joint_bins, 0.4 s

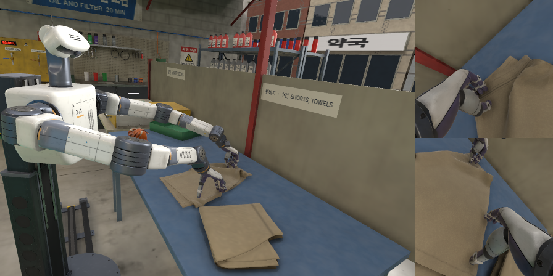R joints 84 14 -104 75 -114 42 -146, 635 46 35, 2 -3 -100, 76 65 -1, 96, tips 15 -10 123, 21 104 125, 4 105 125, -13 105 122, -28 103 103. L joints 76 36 -91 48 -122 49 -127, 757 389 19, 1 0 -100, -90 -43 -1, 24, tips 15 -28 124, 21 -66 125, 4 -66 125, -13 -61 122, -28 -63 109. Torso joints 661. Base. Camera 601 -886 580, 1 95 -30, 100 2 8

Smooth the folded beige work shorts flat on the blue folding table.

126 128 128 142 116 132 150 255 128 128 128 128 128 128 128 128 128 128 128 128 128 128 128 128 128 128 128 128 128 128 65 128 128 128 128 128 128 128 128 128 128 128 128 128 128 128 128 128 128 128
